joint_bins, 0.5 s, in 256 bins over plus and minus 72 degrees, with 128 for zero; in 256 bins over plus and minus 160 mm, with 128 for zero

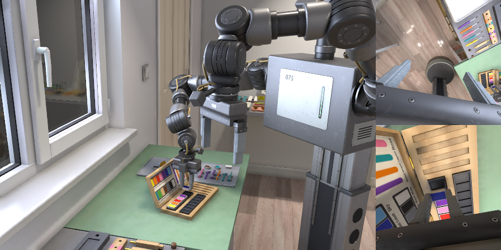R joints 59 64 -94 121 -68 -27 111, 333 -387 62, 0 0 -100, -52 86 0, 30. L joints 129 10 -128 75 -72 44 149, 599 178 457, 0 0 -100, 0 -100 0, 110. Torso joints 807. Base. Camera 1089 809 756, -51 -81 -29, -85 53 2

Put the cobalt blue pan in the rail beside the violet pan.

126 126 128 124 130 127 126 63 128 128 128 128 128 128 128 255 128 128 128 128
